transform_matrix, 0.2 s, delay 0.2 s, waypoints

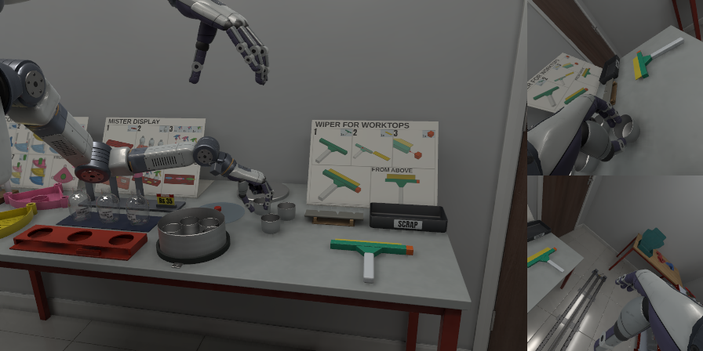R 582 113 507, 0 0 -100, 100 0 0, 96, tips 15 -12 123, 21 106 124, 4 106 125, -13 107 122, -28 104 102. L 525 548 85, 18 5 -98, -94 -29 -18, 25, tips 15 -27 124, 24 -67 126, 7 -67 125, -10 -41 66, -22 -40 59. Base. Camera 788 -594 583, -20 92 -33, 98 20 -4
right matrix: 0.000 1.000 0.001 0.582 1.000 0.000 -0.001 0.113 -0.001 0.001 -1.000 0.507; gripper: 0.096; thumb: 0.015 -0.012 0.123; index: 0.021 0.106 0.124; middle: 0.004 0.106 0.125; ring: -0.013 0.107 0.122; little: -0.028 0.104 0.102
left matrix: 0.300 -0.938 0.175 0.525 -0.954 -0.295 0.055 0.548 0.000 -0.183 -0.983 0.085; gripper: 0.025; thumb: 0.015 -0.027 0.124; index: 0.024 -0.067 0.126; middle: 0.007 -0.067 0.125; ring: -0.010 -0.041 0.066; little: -0.022 -0.040 0.059
base: 0.000 0.000 0.000

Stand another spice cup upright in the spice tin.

right matrix: 0.000 1.000 0.000 0.581 1.000 0.000 -0.001 0.113 -0.001 0.000 -1.000 0.508
left matrix: 0.302 -0.936 0.180 0.530 -0.953 -0.297 0.058 0.552 -0.001 -0.189 -0.982 0.063; gripper: 0.026; middle: 0.007 -0.068 0.125; little: -0.021 -0.039 0.060
